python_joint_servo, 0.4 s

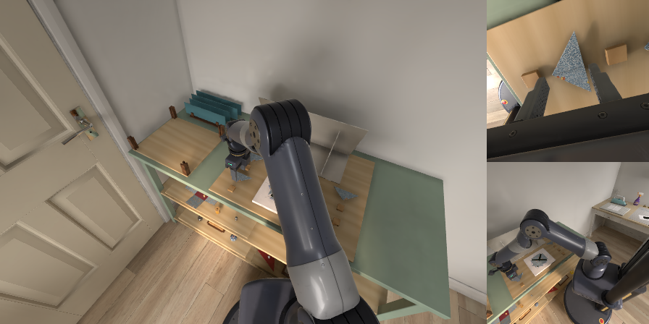R joints -25 60 65 0 57 -40, 568 233 56, -1 -1 -100, 90 -43 -1, 56. Torso joints 528. Base. Head 5 49. Camera 20 162 751, 66 6 -75, 9 -100 0
arm.servo_j([-0.429, 1.041, 1.126, 0.000, 0.988, -0.697])
arm.gripper.move(0.056)
torso.move(0.528)
base.move(0.000, 0.000, 0.000)
head.move(0.095, 0.849)

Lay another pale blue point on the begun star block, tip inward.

arm.servo_j([-0.427, 1.045, 1.130, 0.002, 0.976, -0.703])
head.move(0.093, 0.849)
